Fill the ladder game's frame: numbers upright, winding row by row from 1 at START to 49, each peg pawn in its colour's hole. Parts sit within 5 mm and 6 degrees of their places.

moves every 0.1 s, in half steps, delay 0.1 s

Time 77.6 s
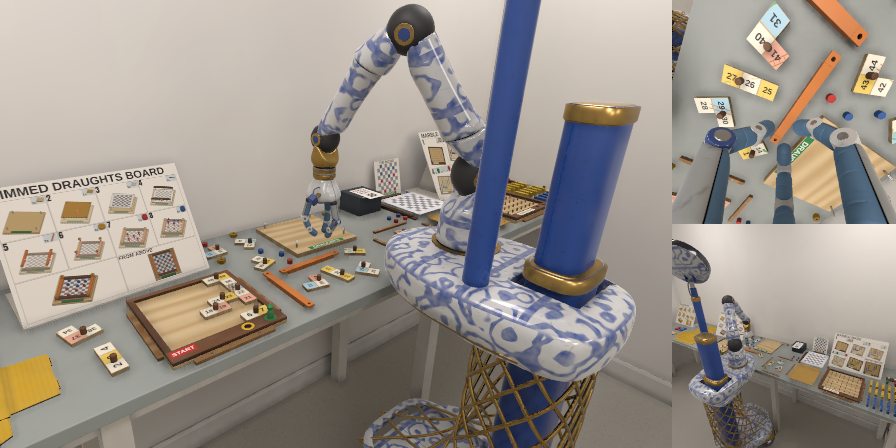C521 R497609520499600500427500568025t500480646i518510646m482510646e539484487

R592500589501462498500
R590500588501462498500
R591500591501464498500
R591500591501466498500
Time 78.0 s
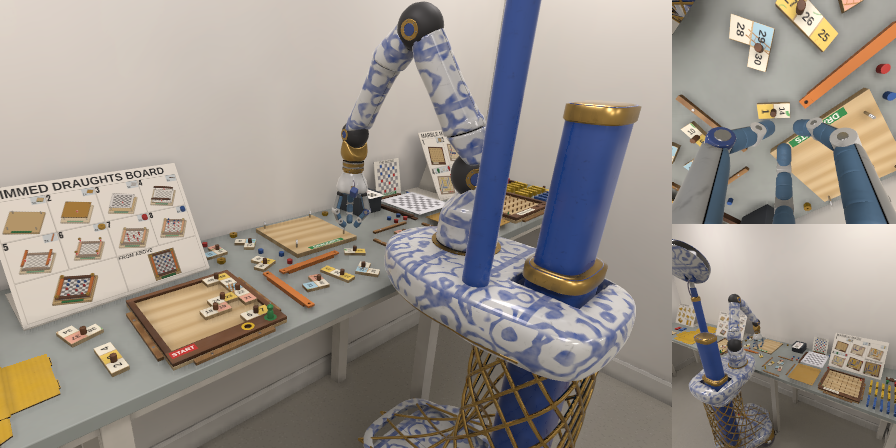C521 R516609540499600499410500545025t500480646i518510646m482510646e546482499

R588500587501472498500
R583500583501480498500
R571500571503488499500
R556500556503494499500
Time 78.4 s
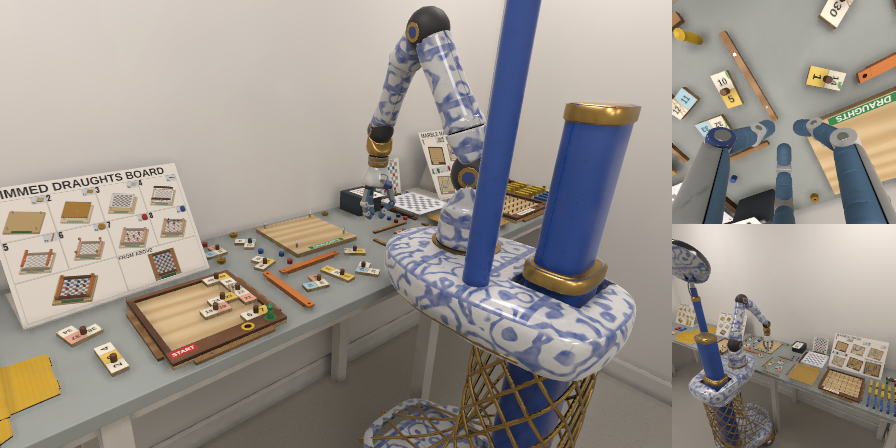C521 R537609561500600499403500524025t500480646i518510646m482510646e553483513

R536500533
R515500515
hold
hold
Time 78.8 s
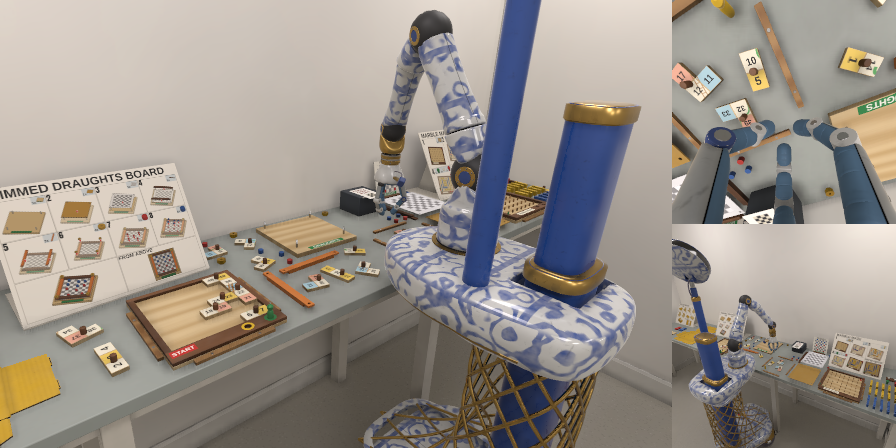C521 R543609568500600500403500523025t500480646i518510646m482510646e555484516

hold
B499498500
B495494500
B490488500
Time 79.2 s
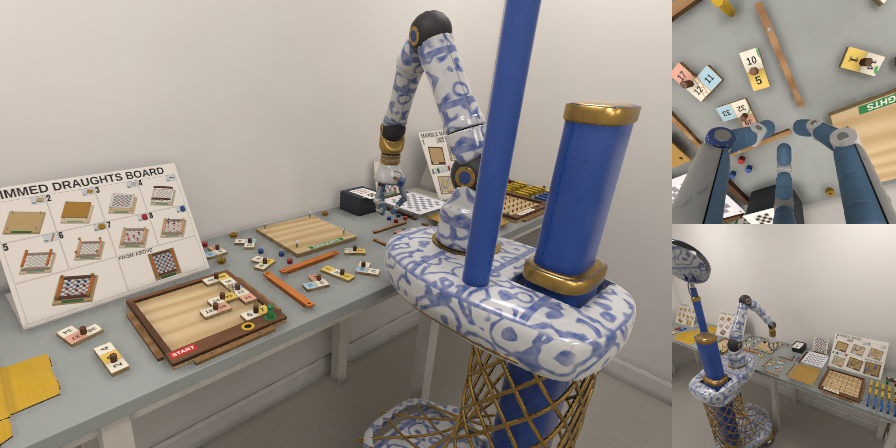C521 R543609568500600500403500523025t500480646i518510646m482510646e555484516

B485481500
B481475500
B477471500
B473467500
